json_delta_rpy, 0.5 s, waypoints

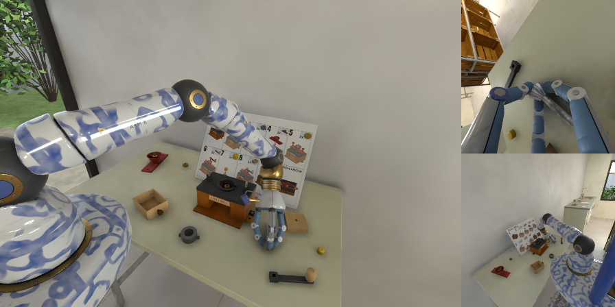R 429 -329 22, -61 -29 -74, 67 31 -68, 20, tips 0 -17 147, 15 9 146, -17 11 147. Base. Camera 7 -428 530, 77 43 -47, 50 -86 3

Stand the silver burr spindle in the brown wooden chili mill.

{"arm": {"position": {"x": 5.2, "y": -9.2, "z": 18.2}, "rotation": {"roll": 8.2, "pitch": -16.9, "yaw": 1.8}, "grip": 0.04, "thumb": {"thumb_x": 0.0, "thumb_y": 11.4, "thumb_z": -5.3}, "index": {"index_x": -12.2, "index_y": -6.6, "index_z": -5.9}, "middle": {"middle_x": 12.0, "middle_y": -8.0, "middle_z": -6.0}}, "base": {"forward": 0.0, "left": -0.1, "turn_left": 0.0}}
